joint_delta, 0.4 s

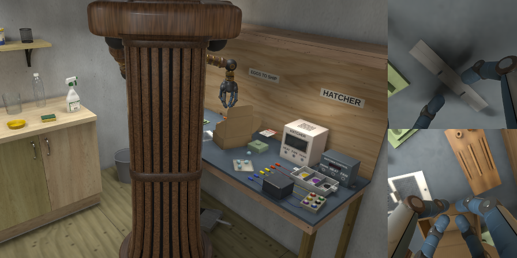R joints -34 76 112 112 -68 -75 44, 547 -418 1051, 0 0 -100, -60 -80 0, 22, tips 0 -21 179, 21 0 179, 0 21 179, -20 0 179. L joints 6 52 -88 58 56 -72 20, 681 -71 874, 0 1 -100, -80 60 0, 44, tips 0 32 163, 146 0 157, 0 -32 163, -146 0 157. Torso joints 601. Base. Camera -1605 -22 1858, 91 -7 -42, -6 -100 3

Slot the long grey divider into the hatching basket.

R500500500500500500500499t500500500i500500500m500500500r500500500 L487500508459509516464499t500500500i499500500m500501500r499500500 B500500500
